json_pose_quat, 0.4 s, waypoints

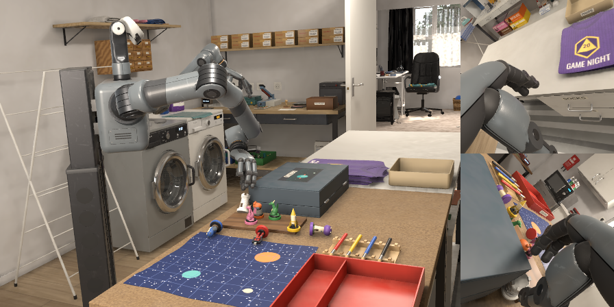R 450 -292 95, -16 -39 -91, 19 -92 36, 48, tips 17 14 123, 26 79 125, 6 79 124, -13 41 67. L 518 314 346, 1 1 -100, -100 -1 -1, 96, tips 17 13 122, 29 -106 123, 6 -107 125, -13 -40 67. Base. Camera 192 -1983 546, 12 97 -19, 99 -13 -5
{"right": {"position": [0.450, -0.292, 0.095], "rotation": [0.190, 0.974, 0.078, -0.098], "gripper": 0.048, "thumb": [0.017, 0.014, 0.123], "index": [0.026, 0.079, 0.125], "middle": [0.006, 0.079, 0.124], "ring": [-0.013, 0.041, 0.067]}, "left": {"position": [0.518, 0.314, 0.346], "rotation": [0.007, -0.711, 0.703, 0.002], "gripper": 0.096, "thumb": [0.017, 0.013, 0.122], "index": [0.029, -0.106, 0.123], "middle": [0.006, -0.107, 0.125], "ring": [-0.013, -0.040, 0.067]}, "base": [0.000, 0.000, 0.000]}

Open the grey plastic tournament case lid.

{"right": {"position": [0.442, -0.307, 0.057], "gripper": 0.044, "thumb": [0.017, 0.016, 0.123], "index": [0.026, 0.078, 0.125], "middle": [0.006, 0.078, 0.124], "ring": [-0.013, 0.040, 0.066]}, "left": {"position": [0.518, 0.314, 0.345], "rotation": [0.006, -0.711, 0.703, 0.001], "ring": [-0.013, -0.040, 0.066]}}
